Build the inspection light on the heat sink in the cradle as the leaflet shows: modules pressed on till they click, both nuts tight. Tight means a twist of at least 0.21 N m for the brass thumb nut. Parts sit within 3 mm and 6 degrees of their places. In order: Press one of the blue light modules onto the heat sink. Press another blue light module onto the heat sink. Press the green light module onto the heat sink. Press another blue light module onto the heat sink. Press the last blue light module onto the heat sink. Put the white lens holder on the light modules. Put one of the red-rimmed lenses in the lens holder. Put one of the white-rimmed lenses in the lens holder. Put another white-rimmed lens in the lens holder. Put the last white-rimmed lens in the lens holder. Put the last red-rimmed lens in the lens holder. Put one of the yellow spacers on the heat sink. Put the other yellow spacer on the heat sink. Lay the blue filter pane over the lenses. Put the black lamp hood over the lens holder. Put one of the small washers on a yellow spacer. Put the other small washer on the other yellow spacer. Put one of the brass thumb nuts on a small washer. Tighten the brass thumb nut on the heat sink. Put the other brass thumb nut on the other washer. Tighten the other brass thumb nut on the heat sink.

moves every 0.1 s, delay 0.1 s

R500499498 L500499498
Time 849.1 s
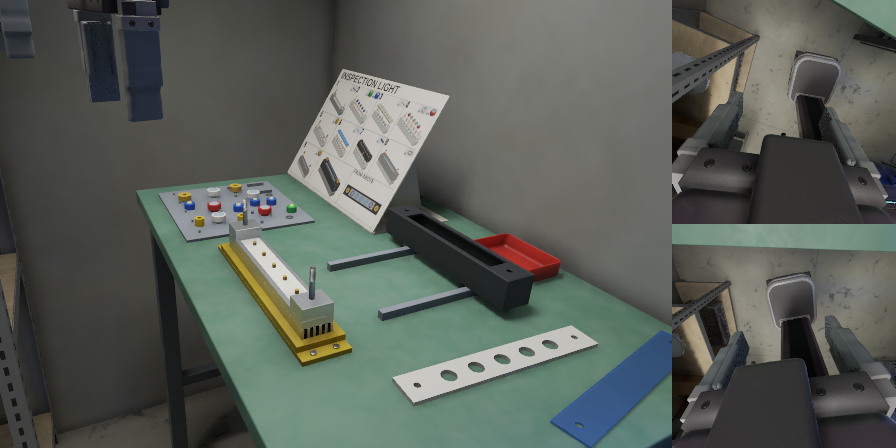C523 R450524373500600500565500424094e439414328 L396519424500600500564500423094e379406385

B503502499
B509508495
R500500500 B518515489
B527523484
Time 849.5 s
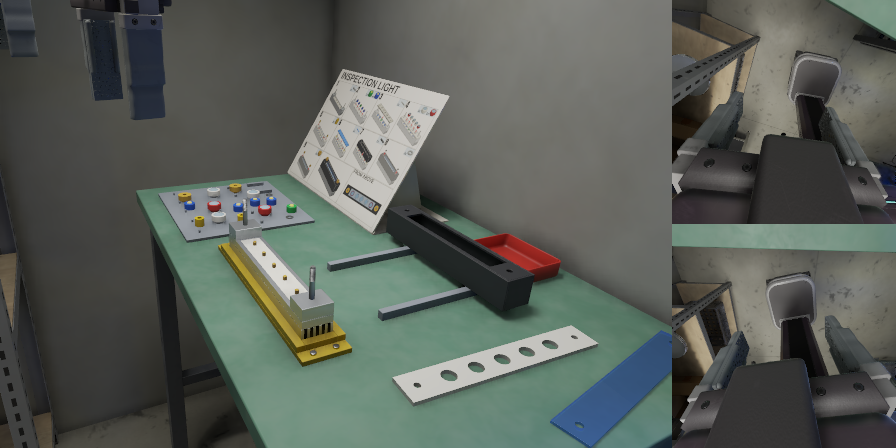C523 R451523374500600500564500423094e440414330 L398519425500600500563500422094e380406387

B536529480
B543535476
L501501504 B548539473
B552542471
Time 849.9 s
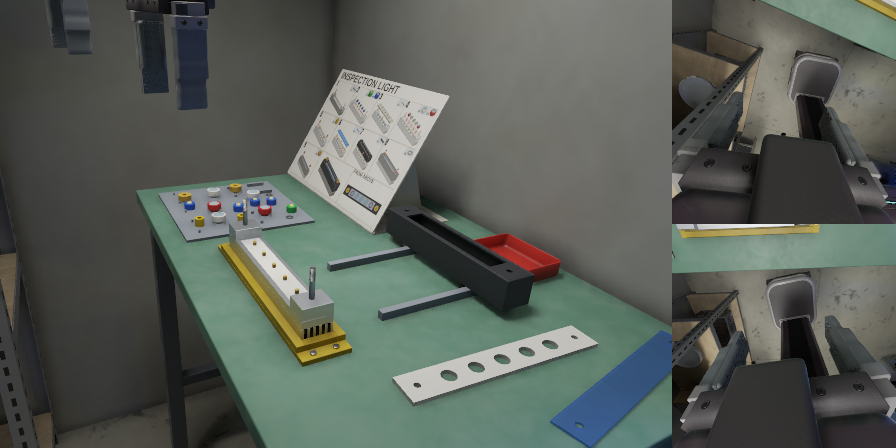C523 R458524391500600500559500420094e444414345 L408519445500600500558500419094e388406405

B553543471
B553542471
B550540472
B546537474
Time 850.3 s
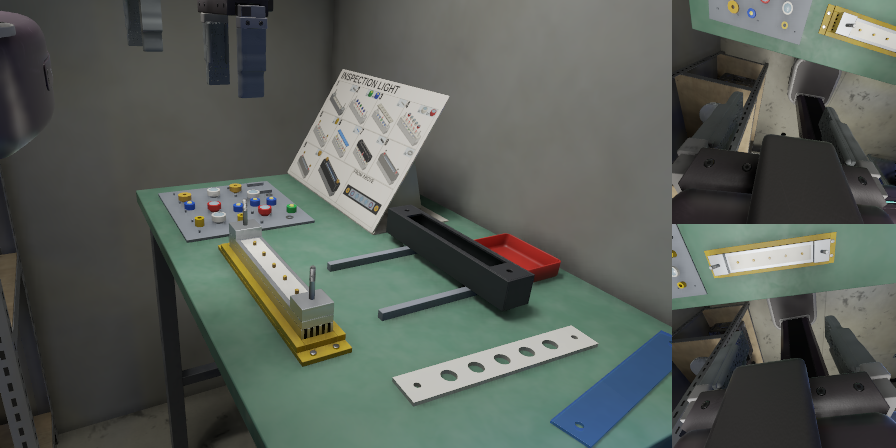C523 R471524413500600500552500415094e452414367 L425519471500600500551500414094e401406432

B540533477
B533527481
B525520486
B516513491
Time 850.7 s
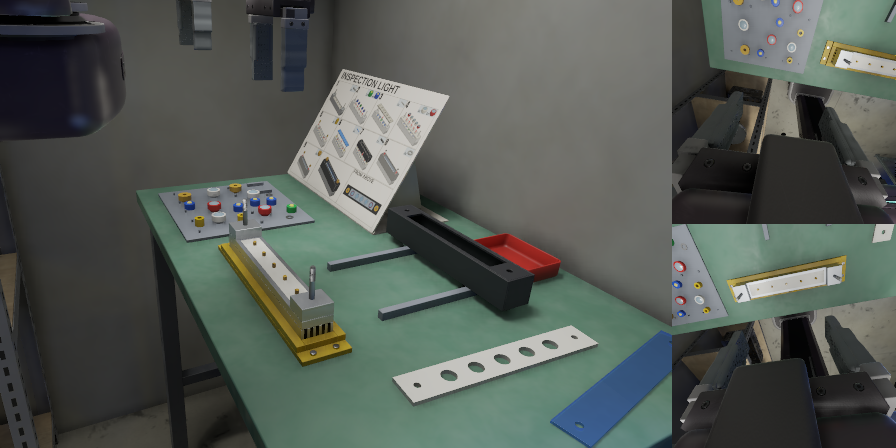C523 R481524427500600500547500412094e460414384 L440520489500600500546500411094e413405451

hold
hold
hold
hold
